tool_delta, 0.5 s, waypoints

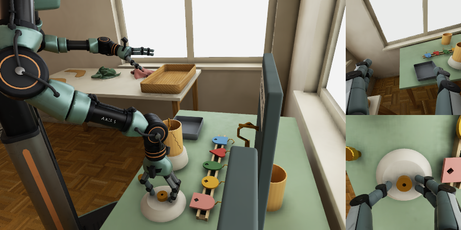R -78 537 532, 1 100 0, 95 -1 -32, 48, tips 0 -33 146, 12 32 147, -12 32 147. L -159 254 1163, 91 32 -25, -35 29 -89, 126, tips 0 75 145, 12 -74 147, -12 -74 147. Base. Camera 578, -4 45 89, 100 8 0

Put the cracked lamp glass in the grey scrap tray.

R522496437500513500546t500474500i500527500m500527500 L500500500 B500500500
